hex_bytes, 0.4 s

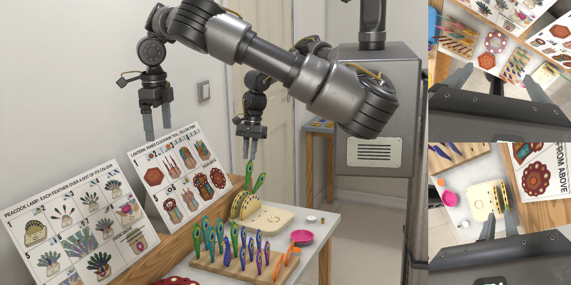R 95 580 1681, -15 97 -21, -81 0 58, 20. L -168 325 1201, 0 100 0, 27 0 96, 110. Base. Camera 1571, -2 29 96, 100 6 0

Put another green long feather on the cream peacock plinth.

BBC6379C181D7D37C4D16800800800800800800000800800800
